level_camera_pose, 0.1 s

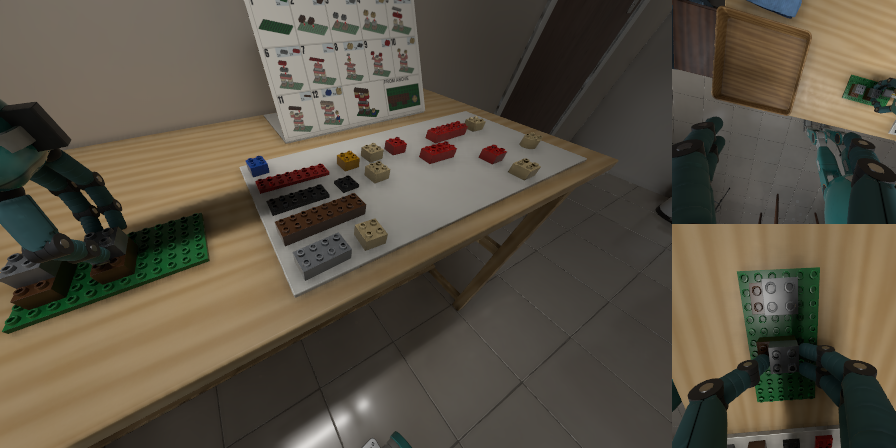R -267 190 165, 0 100 4, -46 -4 89, 30, tips 0 -24 145, 12 24 147, -12 24 147. L -522 -124 -72, 0 100 0, 78 0 63, 126, tips 0 75 145, 12 -74 147, -12 -74 147. Base. Head -39 46. Camera 1000, 0 72 70, 100 0 0
R433548291500600504454496589030t500500500i500500500m500500500 L370469232500600500578500563126t500500500i500500500m500500500 B500500500 E500500

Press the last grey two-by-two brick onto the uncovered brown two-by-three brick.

R434543291500600504454496589043t500492500i500508500m500508500 E501500
